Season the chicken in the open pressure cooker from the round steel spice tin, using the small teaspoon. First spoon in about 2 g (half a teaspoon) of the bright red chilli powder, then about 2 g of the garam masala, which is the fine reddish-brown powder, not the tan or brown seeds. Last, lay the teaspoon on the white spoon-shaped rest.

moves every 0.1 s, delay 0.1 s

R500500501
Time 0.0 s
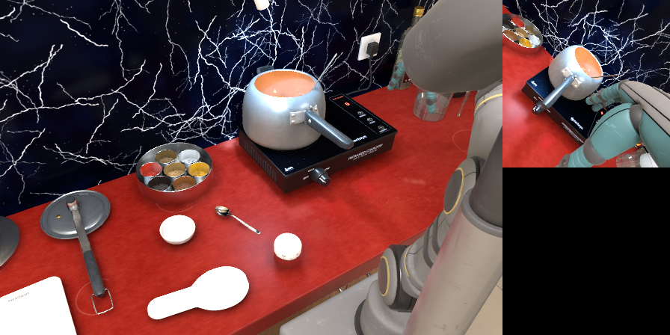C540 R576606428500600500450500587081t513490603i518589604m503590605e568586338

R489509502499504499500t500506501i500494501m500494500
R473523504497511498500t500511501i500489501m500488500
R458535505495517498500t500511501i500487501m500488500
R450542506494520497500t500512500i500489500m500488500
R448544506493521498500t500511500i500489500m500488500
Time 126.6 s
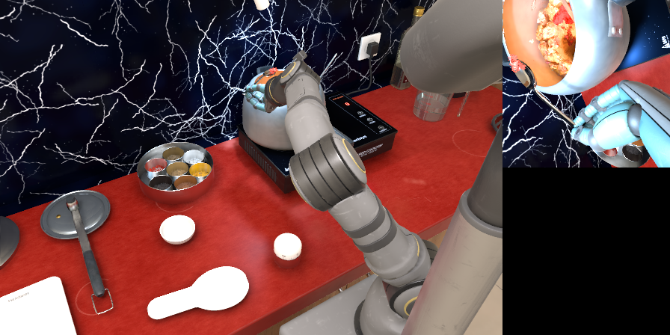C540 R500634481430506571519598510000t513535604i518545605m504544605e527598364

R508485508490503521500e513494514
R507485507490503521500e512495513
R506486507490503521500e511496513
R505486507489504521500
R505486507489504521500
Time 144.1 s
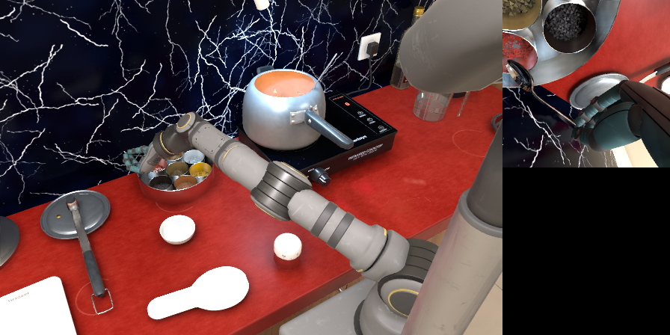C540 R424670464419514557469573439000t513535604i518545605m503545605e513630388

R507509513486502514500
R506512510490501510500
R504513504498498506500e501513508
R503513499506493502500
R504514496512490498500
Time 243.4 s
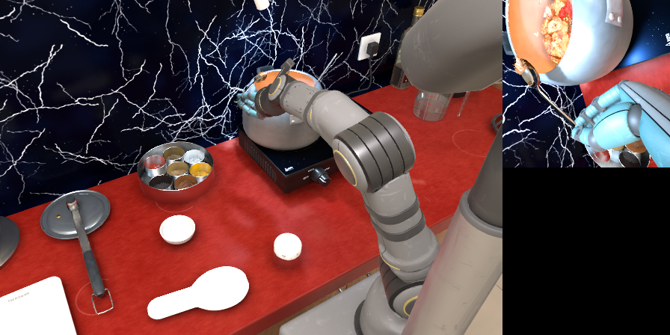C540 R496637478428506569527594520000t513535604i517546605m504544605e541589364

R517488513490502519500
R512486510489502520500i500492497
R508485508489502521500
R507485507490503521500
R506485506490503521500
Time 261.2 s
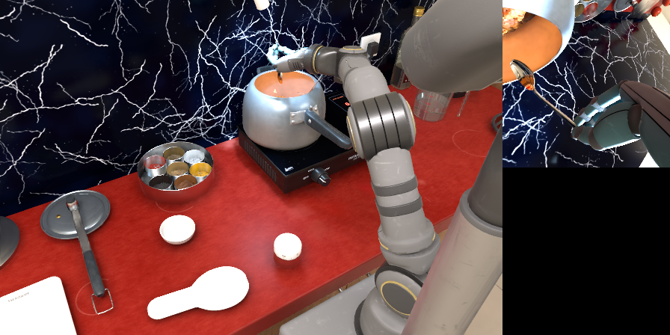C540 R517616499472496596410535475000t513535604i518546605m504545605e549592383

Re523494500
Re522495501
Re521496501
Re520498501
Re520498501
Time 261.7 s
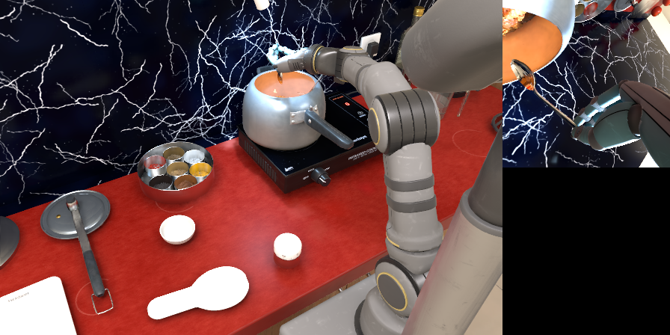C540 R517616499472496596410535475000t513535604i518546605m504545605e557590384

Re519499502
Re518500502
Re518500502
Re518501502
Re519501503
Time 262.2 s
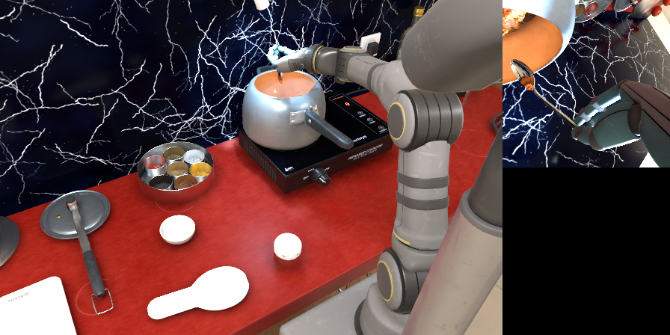C540 R517616499472496596410535475000t513535604i518546605m504545605e565590384

R499500500e520502503
Re521503504
R498499499500499499500e520504504
R493496493503496494500e513502500
R487493487506492489500
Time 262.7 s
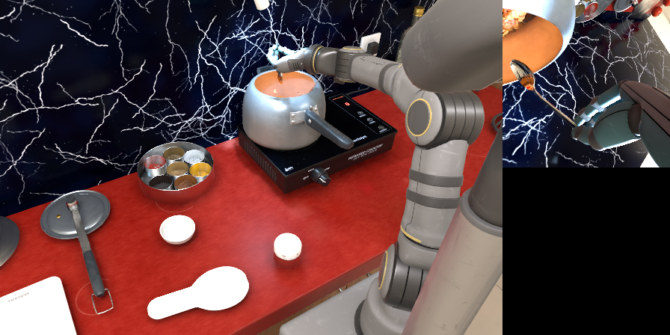C540 R517616499472496596410535475000t513535604i518546605m504545605e573591386

R482491483508488485500
R481491481509487484500
R482492480510487483500
R482492480510487483500
R477492482512488484500
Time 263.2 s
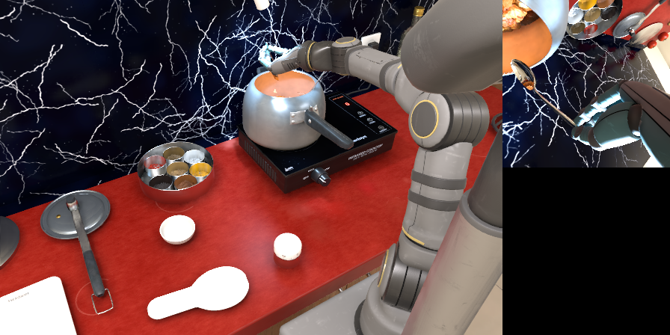C540 R510613492458493590422554468000t513535604i518546605m504545605e573590384

R469491485514490486500
R455491488517494490500
R444490491519498495500
R436493492518503500500
R432498490515507502500t501511496i499492497
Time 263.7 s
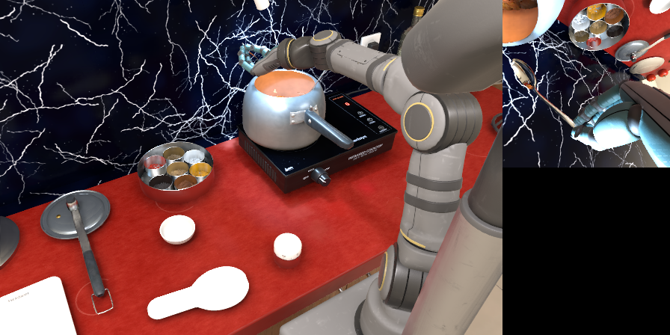C540 R495609486445484582438573473000t513535604i518546605m504545605e569589383

R433507484509511502500t501513495i499491496m500495497e491510521
R437517477504514500500t501514494i498490496m500494497e492514526
R446526470498515497500t501515493i498490495e485512519
R454533464494515494500
R462539459490513491500t501509496i500493497m501497498
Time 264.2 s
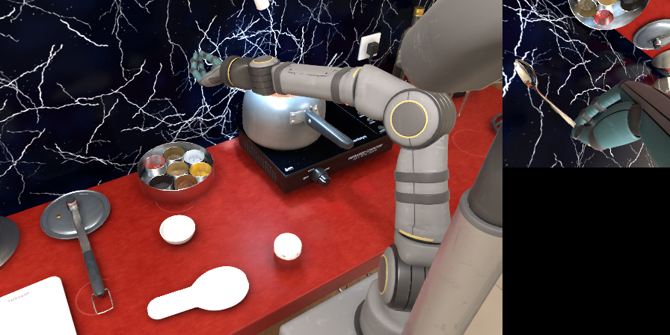C540 R469613480458473586435575492000t513536604i517546605m503544605e564593390

R469542455488510488500
R476542452487508486500
R481542449486505485500t500510496
R485541447486503484500t500512496i500491497m500496498
R488539446485501483500t500513495i500490496m500495498
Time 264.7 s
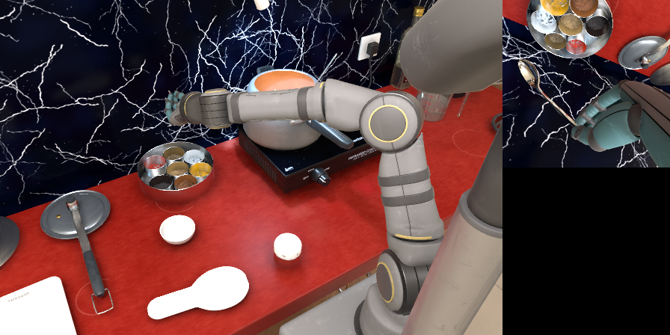C540 R456630461468492594446584489000t514535604i517546605m504544604e554595391

R491536444486499482500t501515493i500489495
R494535443486498482500
R497533441486497482500m500494497
R500531440486495482500i498490496
R503528439486494481500
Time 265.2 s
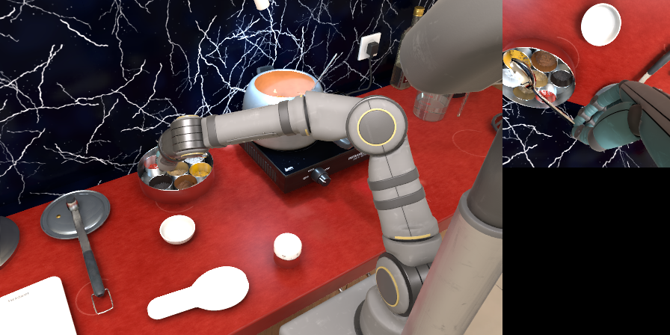C540 R452646438469519593468590471000t514536603i519545605m504544605e549597391

R505526440486493481500e488507504
R507524440486492481500
R509522441487491482500
R512520441487491482500
R514519441488490482500
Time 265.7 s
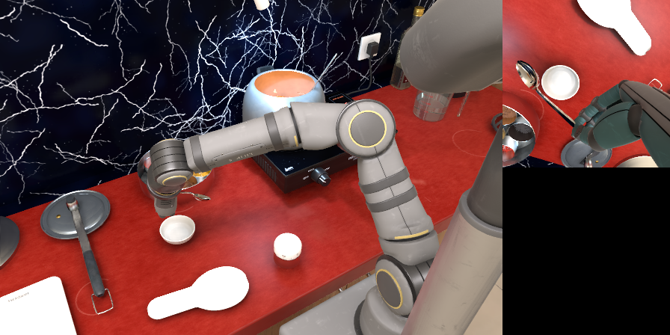C540 R454658413468545584496588452000t514536603i518546605m503544605e544599391

R516517441488489482500
R518517443488489482500
R519518443488489483500
R519523446489490484500
R515536454492492489500t500514494i499488495
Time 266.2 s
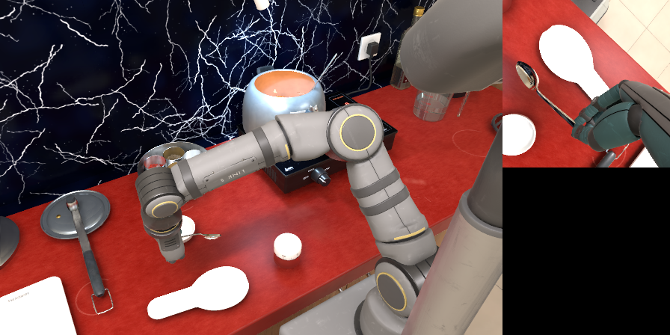C540 R460666388470565570525576440000t514536603i518546605m503544605e539601390

R510545464t500512496i499490496m500496498
R505538478t499509497i499492497
Rt500512496i500491497
Rt500514494i500490496
Rt500510496i500492497m501497499
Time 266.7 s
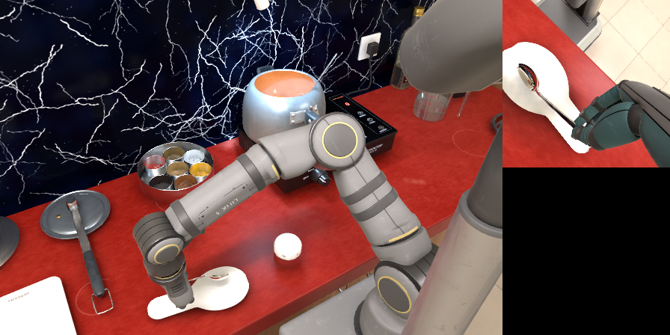C540 R464680374473573563536569437000t513535604i517546605m503544605e533605390

hold
hold
Rm500496498
hold
hold
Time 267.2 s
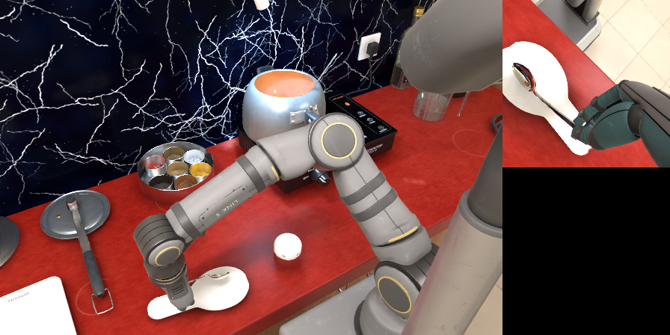C540 R464681373472573563536568437000t513535604i518546605m504544605e533605390

hold
hold
hold
hold
hold
hold
R500499501
hold
hold
R501499501
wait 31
Ri499491496
hold
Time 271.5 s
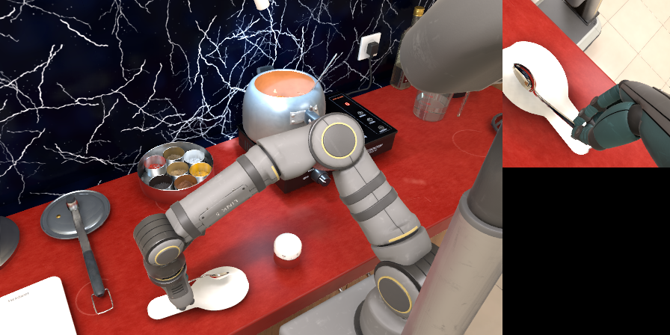C540 R464681374472573563536568437000t513535604i518546605m503544605e533605390

hold
hold
hold
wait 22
R499513505496504495500
R498525509492507491500
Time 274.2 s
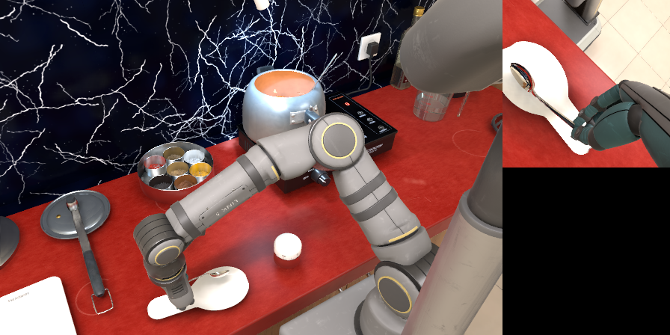C540 R464681374473573563536568436000t513535604i518545605m503544605e533605390

R498530509491508490500e482529513
R499525507494506493500
R500518504497503496500
R500513502
R500508500
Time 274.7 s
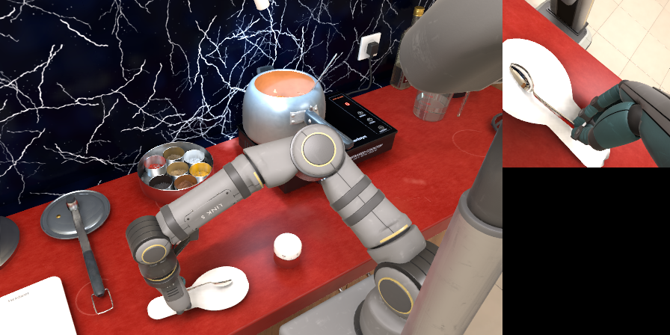C540 R463691376486580558537559428000t513535604i518545605m503544605e527613394

hold
hold
R501500501t501512495i499493497
hold
hold
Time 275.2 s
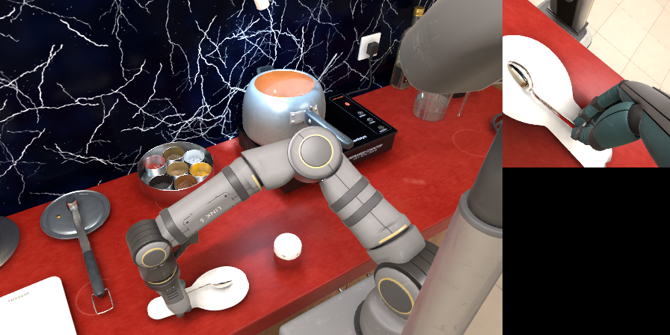C540 R463693376486580558537558428000t513535604i518545605m503544605e526615394

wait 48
Rt500511496m501495497
hold
hold
hold
hold
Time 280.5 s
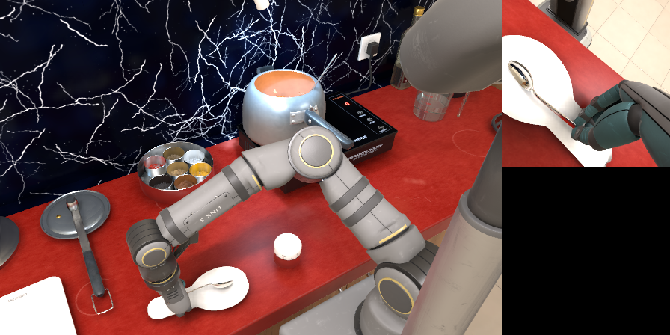C540 R463693376486580558537558428000t513535604i518545605m504544605e526615394

hold
hold
hold
hold
hold
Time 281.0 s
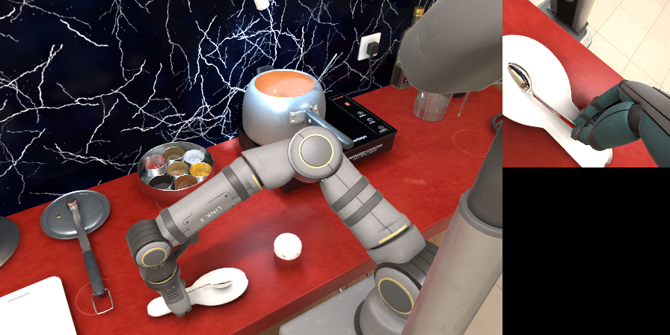C540 R463693376486580558537558428000t513535604i518545605m504544605e526615394

hold
hold
hold
Rt501512495m500496498
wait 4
Rt500507497i499495498m500497498
Rt500502500i500499500m500499500
Rt500499500i500501500m500501500
Rt500499500i500501500m500502500
Rt500498500i500502500m500502500
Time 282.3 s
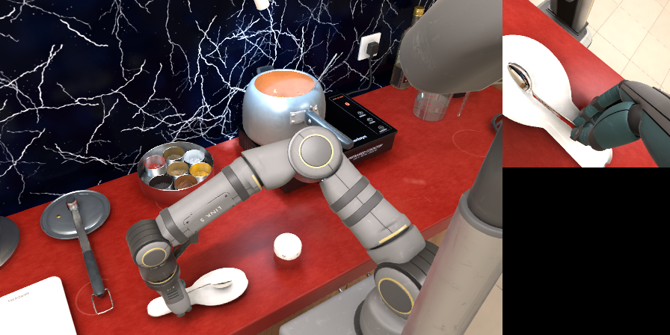C540 R463693376486580558537558428000t513533604i518547605m504545605e526615394

Rt500498500i500503500m500503500
Rt500493500i500507500m500507500
Rt500489500i500511500m500511500
Rt500490500i500509500
Rt500493500
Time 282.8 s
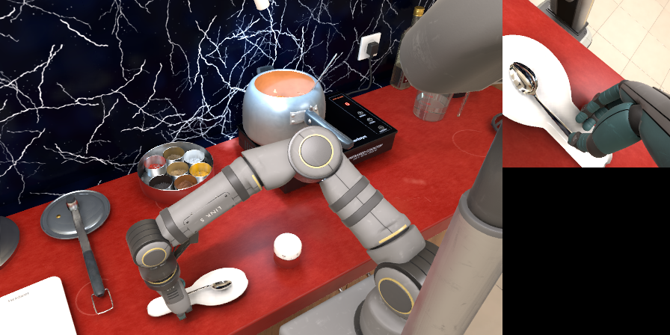C540 R463693376486580558537558428017t513525604i518556605m504555605e526615394

Rm499503500
hold
hold
hold
R501498500
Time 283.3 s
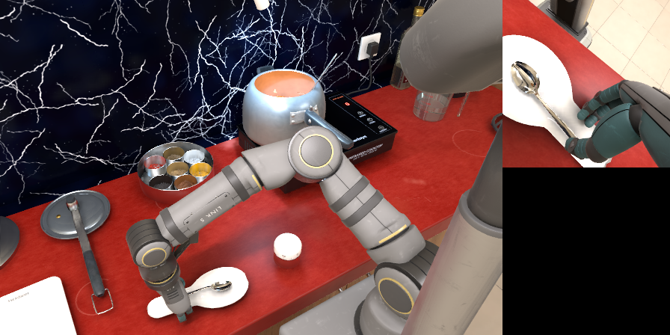C540 R463693376486580558537558428026t513520604i518559605m503559605e526615394

R502493497
R503486493
R503474491
R503462490
R503449492
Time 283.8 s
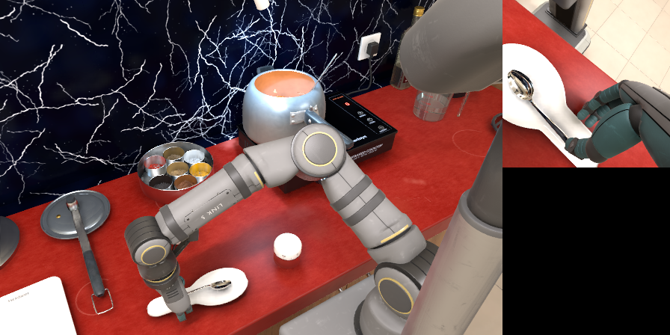C540 R464687374486580558537558428026t513520604i518559605m503559605e527613393

R502440494
R501435497
R501439499
R501457501
hold
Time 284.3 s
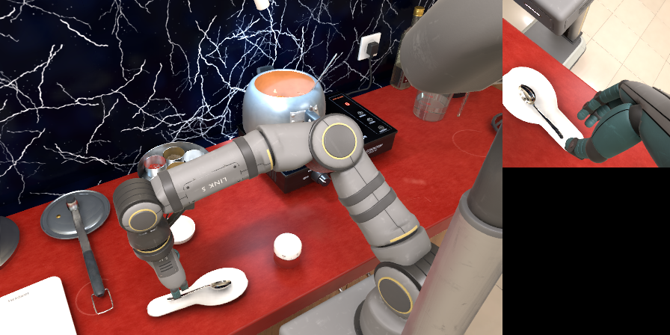C540 R464664372485580558537558428026t513520604i518559605m503559605e532605389

hold
hold
hold
hold
hold
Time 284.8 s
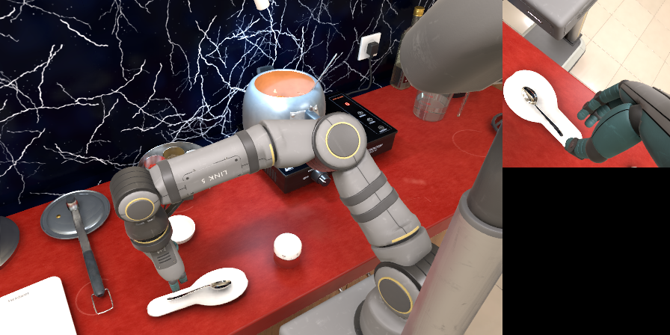C540 R464660372486580558537558428026t513520604i518559605m503559605e532604388

hold
hold
hold
hold
hold
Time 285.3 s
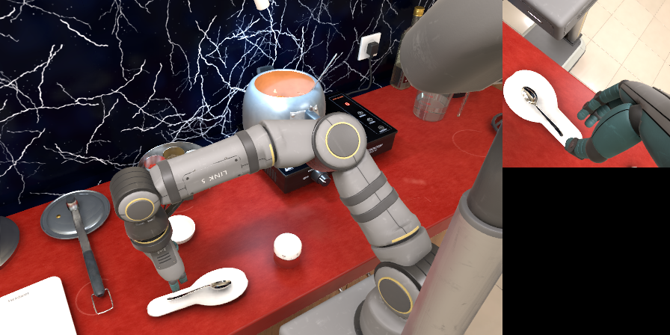C540 R464660372486580558537558428026t513520604i518559605m503559605e532604388

hold
hold
hold
hold
hold
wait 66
done
